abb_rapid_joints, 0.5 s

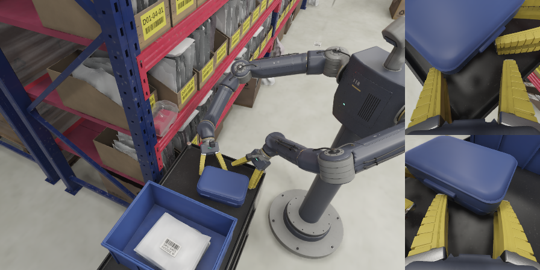R joints 78 38 -114 67 -15 41 -113, 722 -173 873, 26 82 -51, 94 -33 -5, 96. L joints 89 0 -123 99 -163 79 105, 607 -96 878, 62 -9 -78, 5 -99 15, 110. Camera 1116 501 1959, -31 -62 -72, -89 45 -1
T_ROB_R: MoveAbsJ [77.5,37.9,-114.4,67.2,-14.5,41.2,-112.9], vmax, fine, tool0;
T_ROB_R: g_MoveTo 95.8;
T_ROB_L: MoveAbsJ [89.1,0.5,-122.9,99.1,-162.6,79.4,105.2], vmax, fine, tool0;
T_ROB_L: g_MoveTo 110.2;

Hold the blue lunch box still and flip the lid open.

T_ROB_R: MoveAbsJ [77.4,37.7,-114.4,70.7,-12.3,36.8,-108.0], vmax, fine, tool0;
T_ROB_R: g_MoveTo 86.2;
T_ROB_L: MoveAbsJ [88.2,1.3,-122.1,98.1,-163.0,74.9,103.5], vmax, fine, tool0;
